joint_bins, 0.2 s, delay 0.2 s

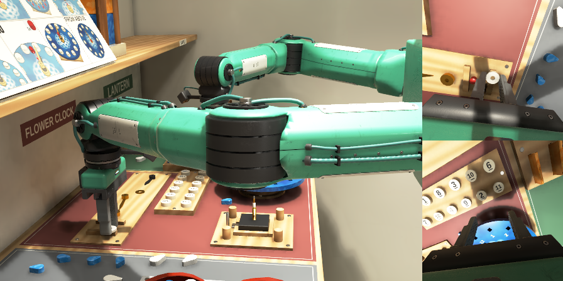R joints 96 36 -93 103 -85 89 -98, 572 -138 69, 0 1 -100, -26 -97 -1, 60. L joints 93 25 -96 68 94 -86 42, 732 171 27, 0 0 -100, 0 100 0, 25. Torso joints 485. Base. Camera 381 1021 435, 17 -95 -26, -99 -16 -3

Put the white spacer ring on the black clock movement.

128 128 128 128 128 128 128 140 133 139 126 161 130 129 150 0 129 128 128 128
